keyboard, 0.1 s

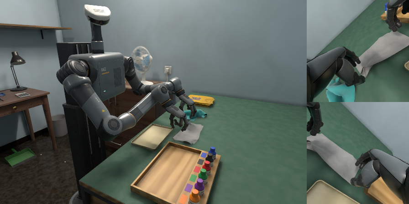R 139 463 906, 1 100 -1, 90 -1 -43, 42, tips 17 17 124, 26 76 124, 6 76 124, -13 40 66. L 219 463 1084, 0 100 0, -85 0 52, 42, tips 17 -17 124, 26 -76 125, 6 -76 124, -13 -41 67. Base. Camera 536, 0 33 95, 100 0 0

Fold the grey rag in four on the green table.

R> d10 r1 s3 q6 L> d1 r1 s3 e6
